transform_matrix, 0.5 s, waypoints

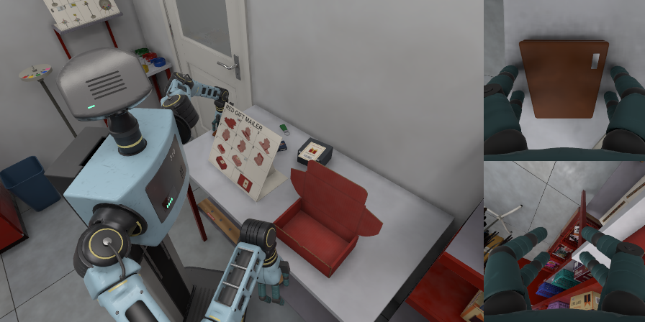R 411 -136 166, 22 -18 -96, 14 98 -15, 40, tips 18 -28 131, 19 28 131, -19 28 131, -19 -28 131. L 47 719 14, 0 -1 -100, 92 -40 0, 110, tips 19 63 131, 19 -63 131, -19 -63 131, -19 63 131. Base. Camera 446 -462 991, -19 69 -70, 98 19 -8
right matrix: -0.966 0.140 0.217 0.411 0.102 0.979 -0.178 -0.136 -0.237 -0.150 -0.960 0.166; gripper: 0.040; thumb: 0.018 -0.028 0.131; index: 0.019 0.028 0.131; middle: -0.019 0.028 0.131; ring: -0.019 -0.028 0.131
left matrix: 0.395 0.919 0.000 0.047 0.919 -0.395 -0.005 0.719 -0.005 0.002 -1.000 0.014; gripper: 0.110; thumb: 0.019 0.063 0.131; index: 0.019 -0.063 0.131; middle: -0.019 -0.063 0.131; ring: -0.019 0.063 0.131
base: 0.000 0.000 0.000

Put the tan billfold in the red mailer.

right matrix: -0.966 0.140 0.218 0.411 0.102 0.979 -0.177 -0.135 -0.238 -0.149 -0.960 0.166; index: 0.019 0.028 0.132
left matrix: 0.395 0.919 0.000 0.047 0.918 -0.395 -0.005 0.719 -0.004 0.002 -1.000 0.014; gripper: 0.093; thumb: 0.019 0.055 0.131; index: 0.019 -0.053 0.131; middle: -0.019 -0.055 0.131; ring: -0.019 0.053 0.131
